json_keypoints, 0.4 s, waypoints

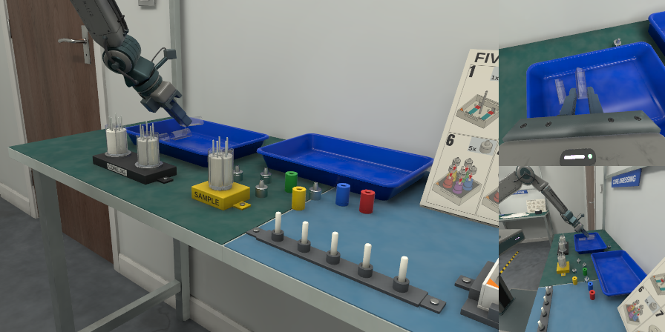R 677 317 65, 66 3 -75, 10 -99 4, 21. Base. Camera 210 -678 304, 53 79 -31, 83 -56 2
{"arm": {"points": [597.4, 312.9, 154.3, 674.9, 337.2, 63.7, 678.9, 296.7, 65.4]}, "base": [0.0, 0.0, 0.000]}

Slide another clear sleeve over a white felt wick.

{"arm": {"points": [577.7, 317.1, 243.7, 626.8, 317.7, 132.5, 635.9, 281.2, 143.2]}, "base": [0.1, 0.0, 0.000]}
